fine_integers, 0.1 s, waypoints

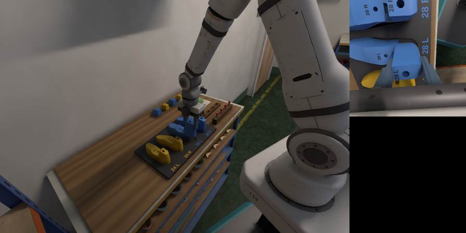R 154 -412 119, 0 0 -100, -35 94 0, 43. Base. Camera 462 78 589, -34 -74 -58, -88 47 -8
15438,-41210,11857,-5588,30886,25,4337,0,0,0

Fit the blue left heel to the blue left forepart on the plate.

15433,-41209,10980,-5594,30881,36,3027,-47,0,4
